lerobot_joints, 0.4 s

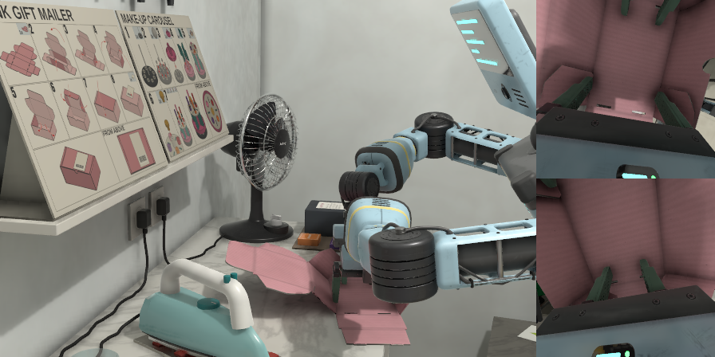R joints 138 41 -114 106 102 -65 -42, 505 -169 16, -3 16 -99, 98 20 0, 49. L joints 118 23 -90 107 79 -65 7, 479 -34 27, 9 -40 -91, -98 -21 -1, 110. Torso joints 279. Base. Camera 388 1389 558, 20 -96 -20, -98 -21 1
{"right_j1.pos": 137.8, "right_j2.pos": 40.7, "right_j3.pos": -114.2, "right_j4.pos": 106.1, "right_j5.pos": 101.8, "right_j6.pos": -65.2, "right_j7.pos": -41.6, "right_grip.pos": 45, "left_j1.pos": 117.8, "left_j2.pos": 22.7, "left_j3.pos": -90.1, "left_j4.pos": 107.1, "left_j5.pos": 79.5, "left_j6.pos": -65.1, "left_j7.pos": 7.2, "left_grip.pos": 100, "t1.pos": 278.9, "forward.pos": 0.0, "left.pos": 0.0, "turn_left.pos": 0.0}

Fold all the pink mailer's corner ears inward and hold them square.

{"right_j1.pos": 136.2, "right_j2.pos": 32.3, "right_j3.pos": -112.9, "right_j4.pos": 105.9, "right_j5.pos": 100.5, "right_j6.pos": -62.8, "right_j7.pos": -29.7, "right_grip.pos": 45, "left_j1.pos": 117.1, "left_j2.pos": 31.5, "left_j3.pos": -90.0, "left_j4.pos": 111.3, "left_j5.pos": 82.9, "left_j6.pos": -64.6, "left_j7.pos": -1.5, "left_grip.pos": 100, "t1.pos": 279.0, "forward.pos": 0.0, "left.pos": -0.1, "turn_left.pos": 0.0}
